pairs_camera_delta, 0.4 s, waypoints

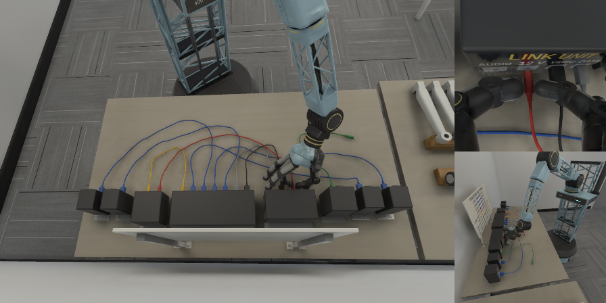R 238 126 939, -24 85 46, -97 -22 -10, 10, tips 0 -19 159, 30 94 177, 0 15 162, -30 95 176. Base. Camera 976, -7 -38 -92

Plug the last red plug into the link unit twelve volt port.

position x=-2 y=+2 z=-1 rotation rx=-0.3 ry=+0.1 rz=-0.7 grip=+6 thumb thumb_x=+0 thumb_y=-2 thumb_z=-1 index index_x=+0 index_y=+29 index_z=-18 middle middle_x=+0 middle_y=+4 middle_z=-2 ring ring_x=+0 ring_y=+27 ring_z=-17 | base forward=+0 left=+0 turn_left=+0.0
